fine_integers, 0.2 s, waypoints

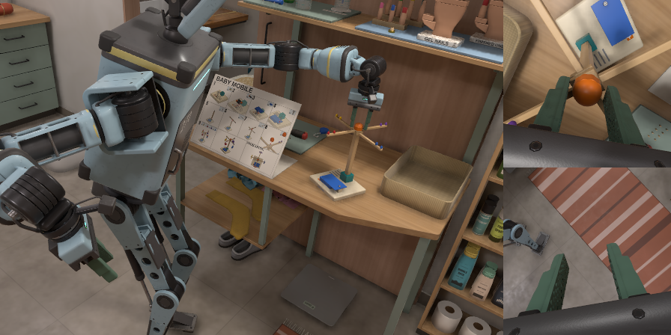R 116 -609 286, 39 25 -89, 55 -83 1, 42. L 633 266 253, -1 0 -100, -99 12 1, 37. Base. Camera 436 -1163 900, -10 84 -53, 98 17 8
11622,-60888,28553,-28033,-8444,-6926,4214,63258,26621,25340,20752,-23508,-90,3696,0,0,0

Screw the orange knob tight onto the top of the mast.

11615,-60872,28554,-28034,-8444,-6924,4215,63263,26644,25326,25699,-17946,-55,3696,12,22,3
